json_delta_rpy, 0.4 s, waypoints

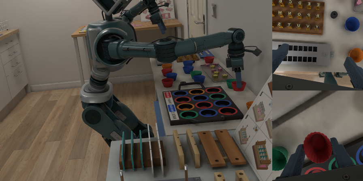R 589 -369 926, 9 -2 -100, -27 -96 0, 50. L 336 300 1068, 37 -7 -93, -16 -99 1, 110. Base. Camera 174 -1610 1403, -3 94 -35, 100 -1 -10

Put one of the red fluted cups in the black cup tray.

{"right": {"position": {"x": -33.0, "y": -59.8, "z": 28.5}, "rotation": {"roll": 0.0, "pitch": -0.1, "yaw": -10.7}, "grip": 0.43}, "left": {"position": {"x": -0.1, "y": -0.3, "z": 0.2}}, "base": {"forward": -0.2, "left": -0.3, "turn_left": 0.0}}
